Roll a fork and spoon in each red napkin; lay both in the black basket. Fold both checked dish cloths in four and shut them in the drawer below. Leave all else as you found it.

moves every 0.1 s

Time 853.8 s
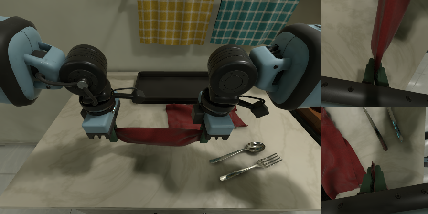C546 R536589307500600500500500400006e610524286 L473590308500600500500500400004e403515283 E500545

B500497500
B501497500
B501496500
B501496500
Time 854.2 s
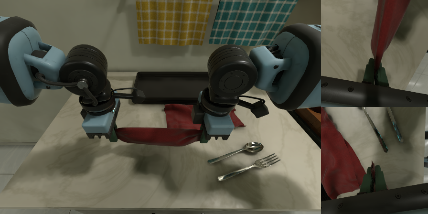C546 R536589306500600500500500400006e610524286 L473590308500600500500500400004e403515283 E500545

B500496500
B500495500
B501495500
B501495500
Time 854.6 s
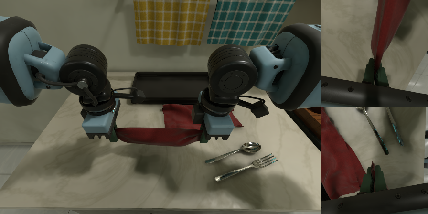C546 R536589307500600500500500400006e610524286 L473589308499600500500500400004e403515283 E500545

B501495500
B501495500
B501495500
B500495500
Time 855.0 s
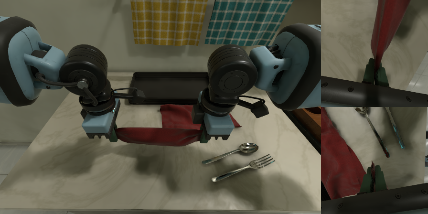C546 R536589307500600500500500400006e610524286 L473590308499600500500500400004e403515283 E500545

B500494500
B501494500
B501495500
B501495500
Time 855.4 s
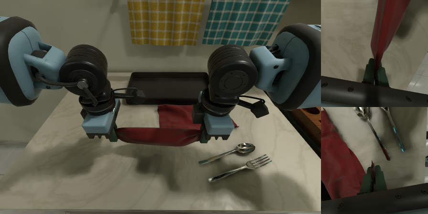C546 R536589306500600500500500400006e610524286 L473589308499600500500500400004e402515283 E500545

B501495500
B501495500
B500495500
B500495500
